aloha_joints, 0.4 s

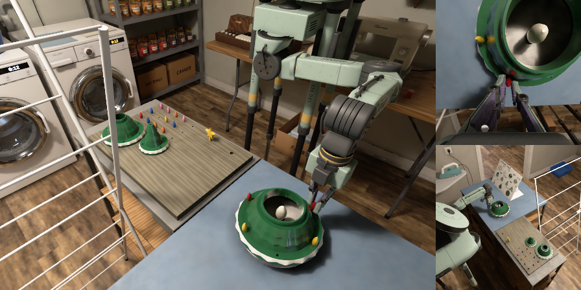R joints -91 98 82 92 -98 -98 3, 612 376 84, 0 0 -100, -10 -99 0, 11. Torso joints 604. Base. Camera 1077 446 591, -59 -49 -63, -64 77 1
[-1.588, 1.703, 1.424, 1.613, -1.710, -1.711, 0.055, 0.09, 0.604, 0.000, 0.000, 0.000]

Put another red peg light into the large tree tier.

[-1.591, 1.687, 1.435, 1.624, -1.695, -1.700, 0.051, 0.05, 0.604, 0.000, 0.000, 0.000]
